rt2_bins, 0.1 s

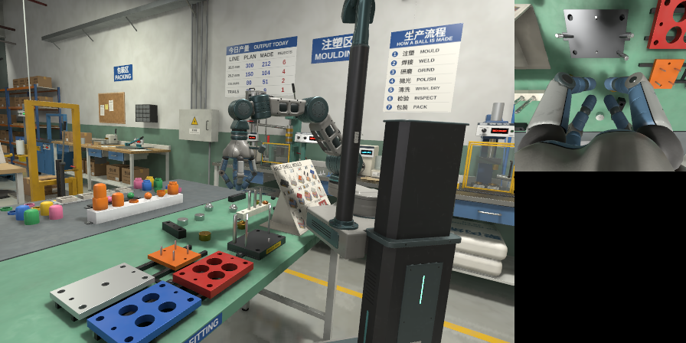R 163 460 1011, 0 0 -100, 4 100 0, 27, tips 0 -23 157, 23 0 157, 0 23 157, -23 0 157. Base. Camera -813 650 1207, 96 -26 -15, -25 -97 5

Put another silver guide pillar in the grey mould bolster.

0 146 124 125 128 128 128 211 128 128 128 128 128 128 128 128 128 128 128 128 128 128 128
